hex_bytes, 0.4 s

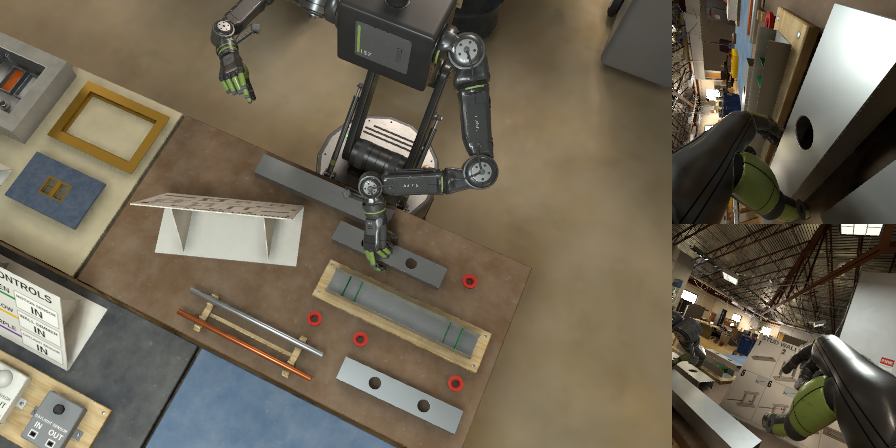R -250 1511 994, 40 58 -70, -2 -76 -64, 35, tips 15 12 125, 15 81 126, 6 44 74, -10 40 66, -22 39 59. L 145 1680 577, 56 78 -27, 44 -1 90, 83, tips 15 2 124, 24 -96 126, 6 -95 125, -10 -40 67, -22 -39 60. Base. Camera 1710, 0 93 37, 100 0 0

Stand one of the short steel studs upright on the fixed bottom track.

800800800800800800A2F800800800800800800800800800800800800800800800823803833800800800231800800800800800800800800800800800800800800800800800800
